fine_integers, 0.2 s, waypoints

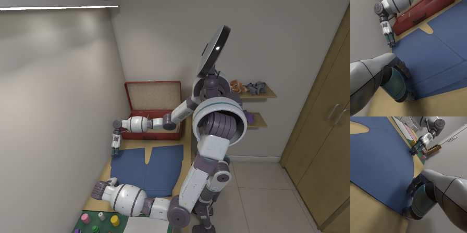R 782 -148 22, 30 9 -95, -15 99 5, 45, tips 20 24 153, 30 91 154, 6 88 154. L 634 210 22, 0 -1 -100, -31 95 -1, 45, tips 21 -24 154, 30 -90 154, 6 -89 154. Base. Camera 121 803 1056, 10 -82 -56, -99 -9 -6
78249,-14823,2205,-2030,28202,1012,4550,2016,2352,15279,2955,9066,15442,568,8818,15435,63385,21045,2206,-4908,31019,-128,4518,2086,-2371,15360,2970,-8952,15450,603,-8905,15447,0,0,0

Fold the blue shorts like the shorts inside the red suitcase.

78252,-14496,2006,-2024,28218,1104,3827,2193,2574,15278,2955,8736,15446,567,8311,15435,63528,20588,1907,-4902,31019,-317,3526,2089,-2865,15354,2970,-8472,15451,603,-8398,15447,3,-3,-1
